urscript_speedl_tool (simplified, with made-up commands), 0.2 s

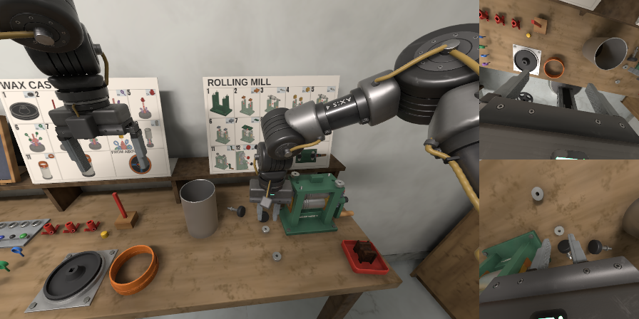R 84 424 372, 0 100 0, -100 0 5, 34. L -268 206 322, 0 100 0, 100 0 10, 110. Base. Camera 498, 0 52 85, 100 0 0

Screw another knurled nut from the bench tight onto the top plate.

right: speedl(in_tool([-0.001, -0.001, 0.055, 0.01, 0.00, -0.23]), a=5)
right: rq_move(175)
left: speedl(in_tool([0.000, 0.000, 0.000, 0.00, 0.00, 0.00]), a=5)
left: rq_move(0)
set_base([0.000, 0.000, 0.00])
